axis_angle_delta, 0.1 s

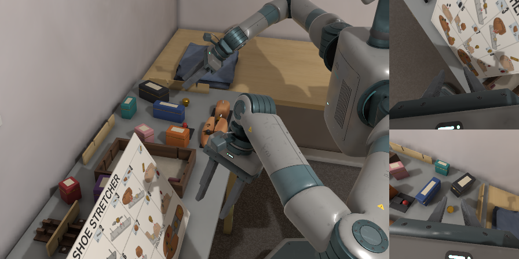R 552 -466 109, 69 -7 -72, -3 -100 7, 45. L 502 312 192, 30 5 -95, 75 -63 20, 60. Base. Camera 582 1069 905, -4 -83 -55, -100 3 2

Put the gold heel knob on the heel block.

right position: 0.1 0.0 0.0; rotation: -0.61 0.32 0.73 15.6
left position: 0.0 0.0 0.0
base: 0.0 0.0 0.0
